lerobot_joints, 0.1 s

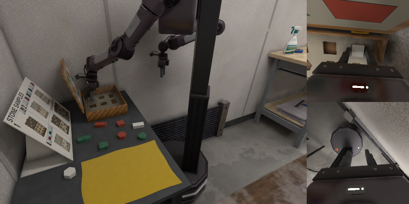R joints -55 12 -9 130 1 -74 14, 174 -198 916, 0 0 -100, 0 -100 0, 44. L joints 37 4 -39 38 -26 -60 96, 589 133 836, 17 14 -98, 66 -75 0, 47. Torso joints 930. Base. Camera -116 992 1393, 25 -83 -50, -96 -29 -1
{"right_j1.pos": -54.8, "right_j2.pos": 11.9, "right_j3.pos": -8.8, "right_j4.pos": 129.6, "right_j5.pos": 1.1, "right_j6.pos": -73.6, "right_j7.pos": 13.6, "right_grip.pos": 40, "left_j1.pos": 37.0, "left_j2.pos": 4.0, "left_j3.pos": -38.9, "left_j4.pos": 37.7, "left_j5.pos": -25.9, "left_j6.pos": -59.6, "left_j7.pos": 96.4, "left_grip.pos": 43, "t1.pos": 929.9, "forward.pos": 0.0, "left.pos": 0.0, "turn_left.pos": 0.0}

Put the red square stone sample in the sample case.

{"right_j1.pos": -54.8, "right_j2.pos": 12.0, "right_j3.pos": -8.8, "right_j4.pos": 129.6, "right_j5.pos": 1.2, "right_j6.pos": -73.5, "right_j7.pos": 13.7, "right_grip.pos": 40, "left_j1.pos": 34.7, "left_j2.pos": 6.1, "left_j3.pos": -36.5, "left_j4.pos": 45.7, "left_j5.pos": -29.3, "left_j6.pos": -64.5, "left_j7.pos": 98.3, "left_grip.pos": 43, "t1.pos": 929.9, "forward.pos": -0.1, "left.pos": 0.1, "turn_left.pos": 0.0}
